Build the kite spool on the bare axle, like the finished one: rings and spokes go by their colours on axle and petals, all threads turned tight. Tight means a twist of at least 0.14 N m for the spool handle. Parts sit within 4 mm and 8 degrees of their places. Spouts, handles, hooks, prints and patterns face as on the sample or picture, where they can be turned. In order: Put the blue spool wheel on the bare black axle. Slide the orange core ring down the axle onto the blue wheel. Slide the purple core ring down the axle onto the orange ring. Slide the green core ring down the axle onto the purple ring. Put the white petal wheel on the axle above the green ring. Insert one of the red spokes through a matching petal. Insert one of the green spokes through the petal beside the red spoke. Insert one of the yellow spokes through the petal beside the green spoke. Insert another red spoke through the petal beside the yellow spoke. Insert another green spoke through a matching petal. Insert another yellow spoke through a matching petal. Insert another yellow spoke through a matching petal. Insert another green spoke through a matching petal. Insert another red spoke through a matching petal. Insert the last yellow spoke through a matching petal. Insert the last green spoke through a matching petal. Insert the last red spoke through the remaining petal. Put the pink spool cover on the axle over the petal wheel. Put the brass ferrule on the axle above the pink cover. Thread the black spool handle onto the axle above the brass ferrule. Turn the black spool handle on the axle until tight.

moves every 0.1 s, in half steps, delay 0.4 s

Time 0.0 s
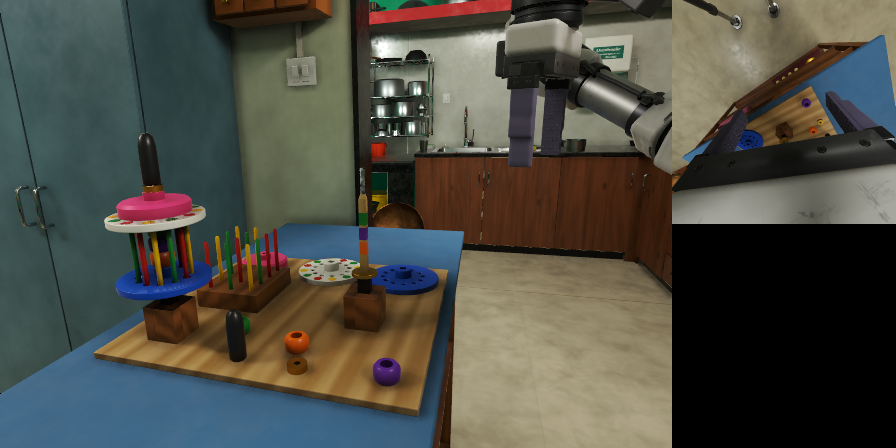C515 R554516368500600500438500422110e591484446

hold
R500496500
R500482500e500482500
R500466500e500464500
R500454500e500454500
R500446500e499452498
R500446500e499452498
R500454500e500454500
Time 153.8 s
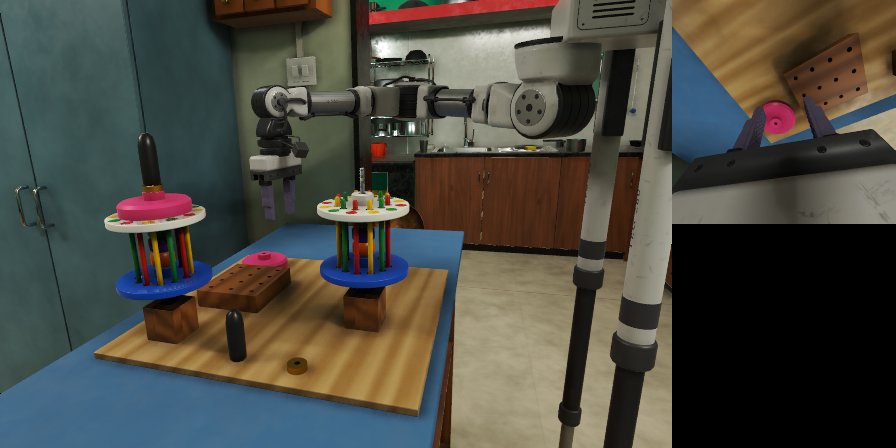C515 R465560482501600501445501417053e546499521

R475554537
R487542518
R494522504
hold
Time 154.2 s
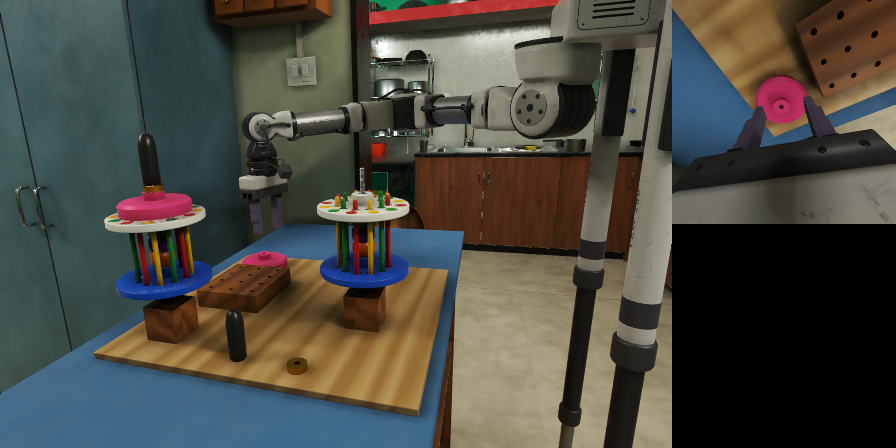C515 R457571496501600501445502417053e543506519

R500500500
hold
R500502500
R500516498
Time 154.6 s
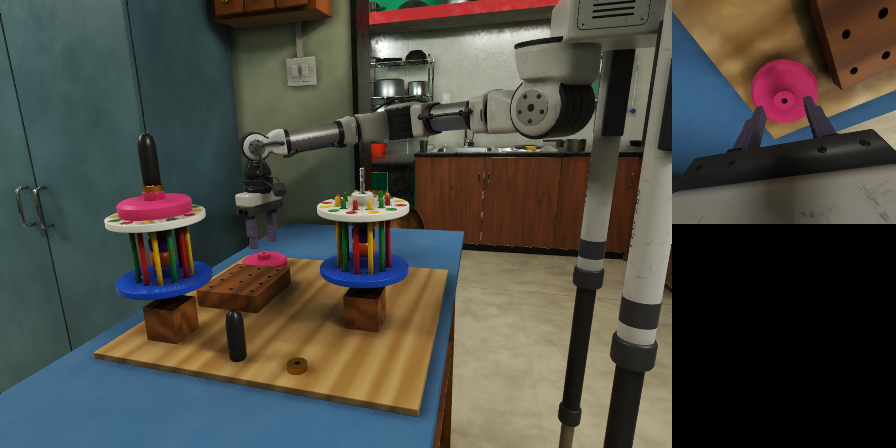C515 R455579499501600502445502416053e542508518

R502532498
R500538500
R500532502500500500460
R500518500500500500460
R500508500500500500460
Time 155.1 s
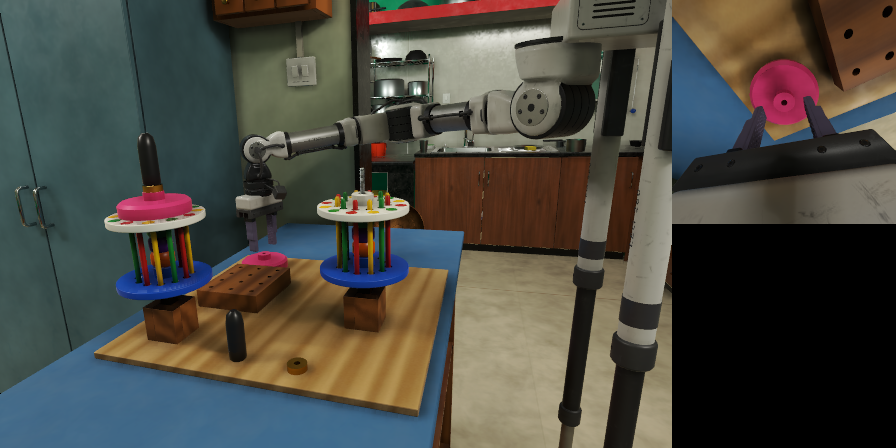C515 R455582499501600502445502416053e542510518

hold
R500502500500500500462
hold
hold
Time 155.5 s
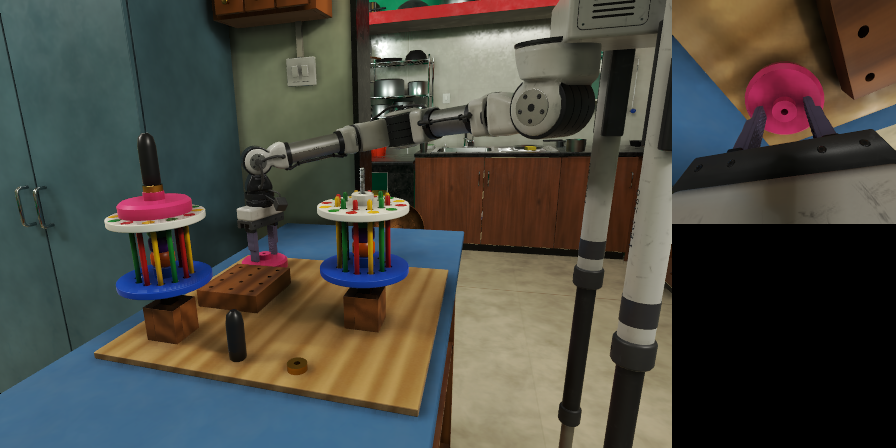C515 R455587500501600502445502417031e542512517

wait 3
R500482500
R502458500
R506432494
R512416486
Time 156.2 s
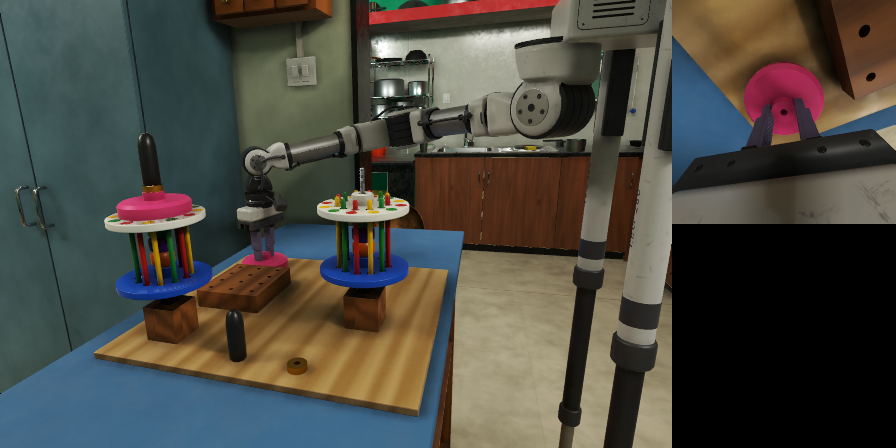C515 R455587499501600502445502417030e542512517

R523414465
R536422447
R544430439
R546432436
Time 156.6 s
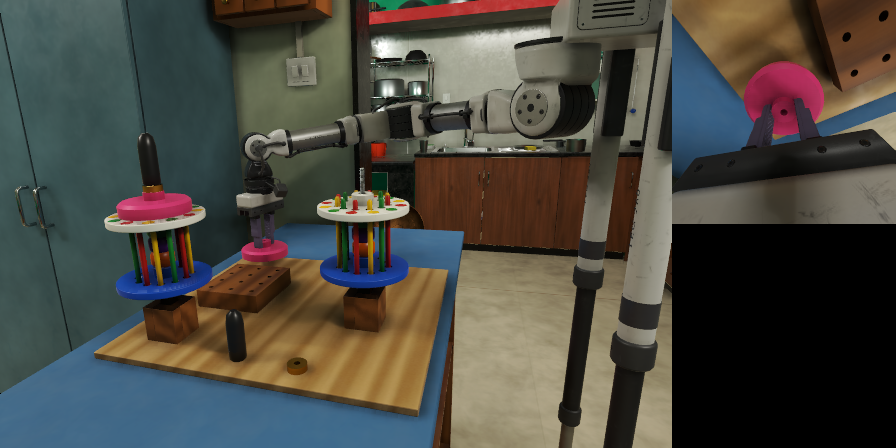C515 R456574498501600502445502417030e543505519

R548434434
R548434434
R548434434
R548434434
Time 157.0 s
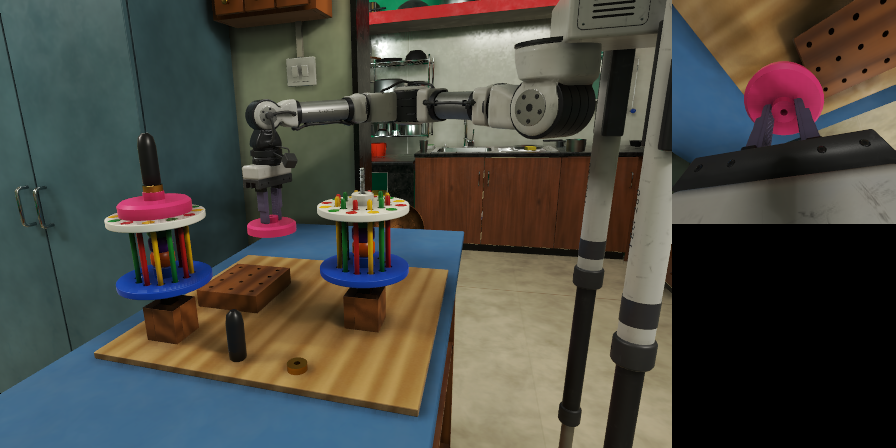C515 R466556484500600502445502417030e547497522

R548432434e502470496
R546432434
R546434432
R546434432
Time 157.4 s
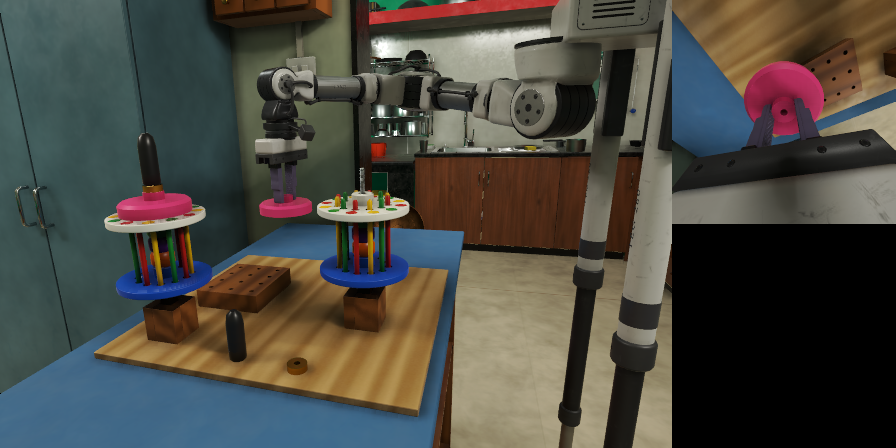C515 R475544472500600502445502417030e550489522

R548434434
R548434434
R548436432
R548442430
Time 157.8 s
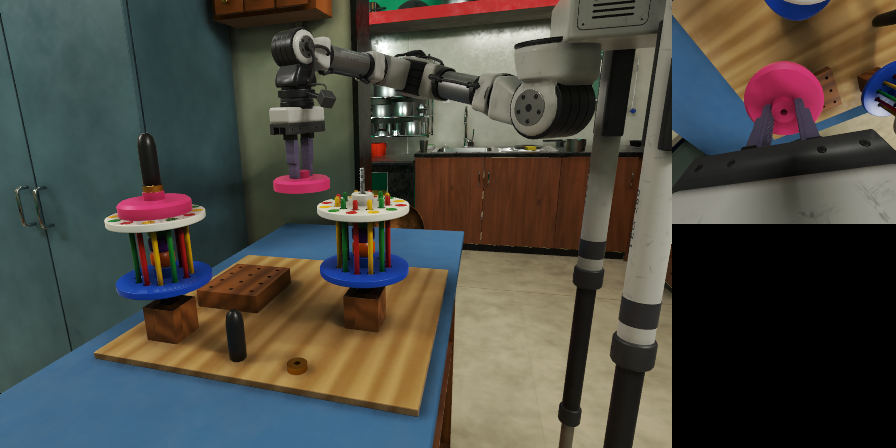C515 R485529457500600502444501417030e549481520

R555458424
R557476420
R555494424
R548506434
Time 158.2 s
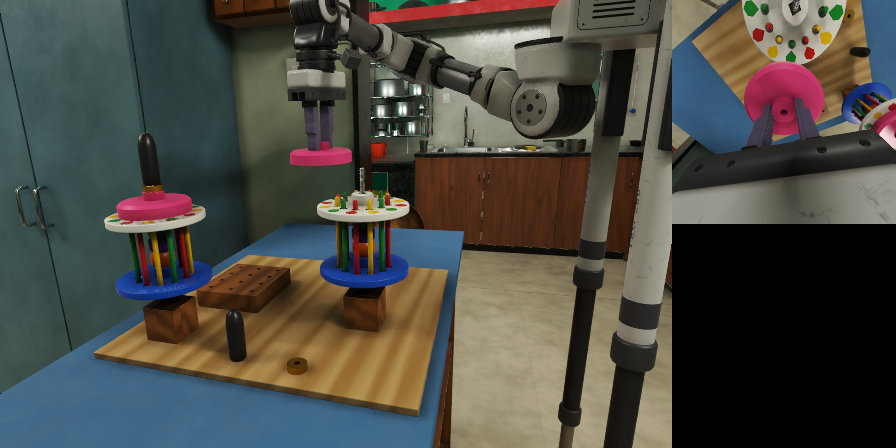C515 R497514440500600501444501417030e546472515

R534516453
R519524473
R508518488
hold
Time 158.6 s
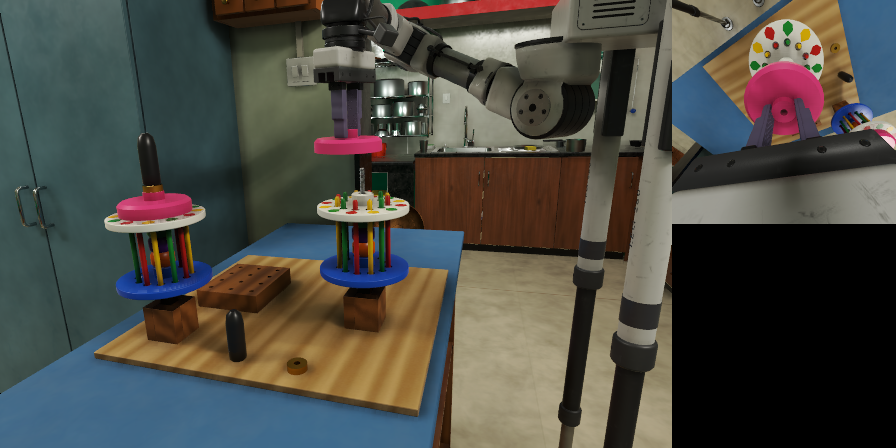C515 R507513426500600501444501417030e541466508

hold
hold
R498516502
R498532502
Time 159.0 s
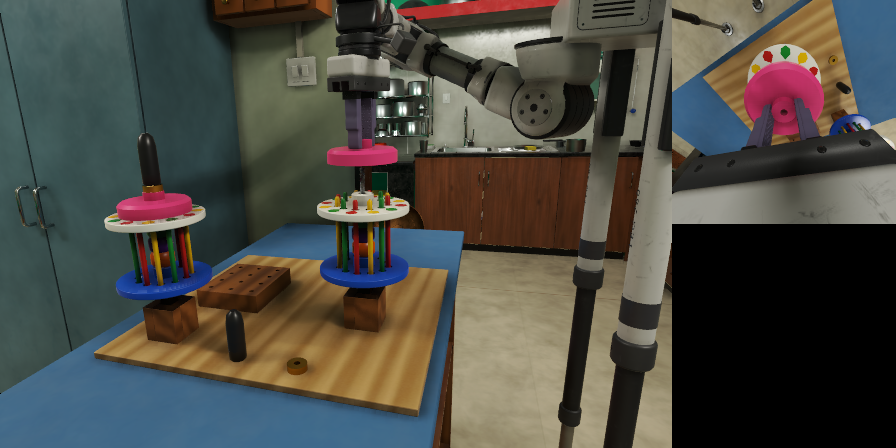C515 R510516423500600501444501417030e540466507

R500536502
R500532500
R500538500
R500544500
R500544500
